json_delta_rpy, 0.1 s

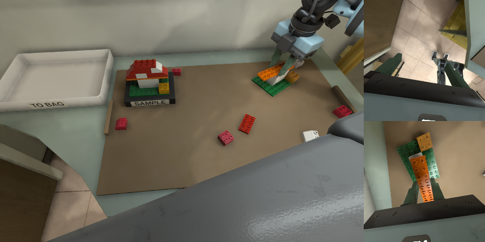R 491 -452 86, 1 1 -100, -99 -15 -1, 31. L 332 374 137, 0 0 -100, 0 -100 0, 110. Base. Head -20 58. Camera 193 -24 453, 50 -18 -85, -34 -94 0

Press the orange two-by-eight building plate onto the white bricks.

{"right": {"position": {"x": 3.2, "y": -8.3, "z": -3.6}, "rotation": {"roll": -0.1, "pitch": 0.5, "yaw": 1.4}, "grip": 0.00}}
